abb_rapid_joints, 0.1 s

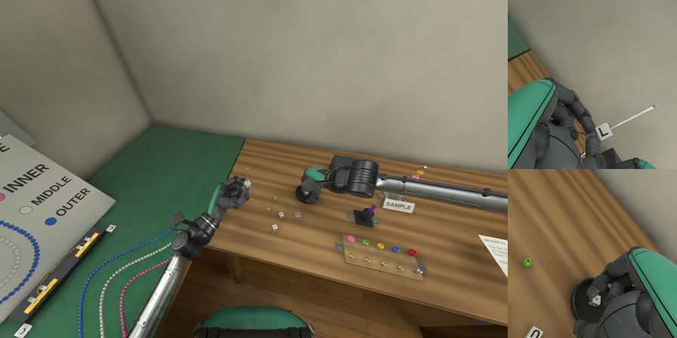R joints 85 67 -99 124 40 -52 66, 470 -171 828, 0 7 -100, 98 18 1, 16, tips 15 24 125, 15 68 126, 6 43 74, -10 40 66, -21 39 60. L joints -11 8 -14 111 112 -23 -10, 452 12 892, 26 -95 19, -97 -26 1, 0, tips 18 -37 106, 19 -56 108, 7 -44 67, -10 -42 60, -22 -41 54. Torso joints 229. Base. Head 0 38. Camera 147 0 1281, 69 0 -72, 0 -100 0
T_ROB_R: MoveAbsJ [85.1,66.7,-99.2,124.3,40.3,-51.8,66.3], vmax, fine, tool0;
T_ROB_R: g_MoveTo 16.4;
T_ROB_R: Set_thumb [15.1,24.4,124.8];
T_ROB_R: Set_index [15.2,68.4,125.8];
T_ROB_R: Set_middle [6.4,43.2,74.3];
T_ROB_R: Set_ring [-9.6,40.2,66.1];
T_ROB_R: Set_little [-21.3,38.9,59.6];
T_ROB_L: MoveAbsJ [-10.5,8.1,-13.9,111.5,112.3,-22.7,-10.5], vmax, fine, tool0;
T_ROB_L: g_MoveTo 0.0;
T_ROB_L: Set_thumb [17.5,-36.7,106.0];
T_ROB_L: Set_index [18.6,-55.5,108.2];
T_ROB_L: Set_middle [6.7,-44.3,66.7];
T_ROB_L: Set_ring [-10.0,-41.8,59.7];
T_ROB_L: Set_little [-21.8,-40.6,54.1];
Set_torso [229.4];
Set_base [0.0,0.0,0.0];
Set_head [0.1,38.0];

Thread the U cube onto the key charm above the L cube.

T_ROB_R: MoveAbsJ [84.1,65.9,-99.1,127.4,36.7,-56.7,70.9], vmax, fine, tool0;
T_ROB_R: g_MoveTo 13.2;
T_ROB_R: Set_thumb [15.0,26.9,123.7];
T_ROB_R: Set_index [15.2,64.9,125.2];
T_ROB_R: Set_middle [6.4,44.2,74.3];
T_ROB_R: Set_ring [-10.4,40.2,65.9];
T_ROB_R: Set_little [-21.0,39.0,59.7];
T_ROB_L: Set_thumb [17.8,-39.7,104.4];
T_ROB_L: Set_index [18.9,-52.9,106.7];
T_ROB_L: Set_middle [6.6,-44.4,66.3];
T_ROB_L: Set_ring [-10.0,-41.8,59.9];
T_ROB_L: Set_little [-21.5,-40.6,54.2];
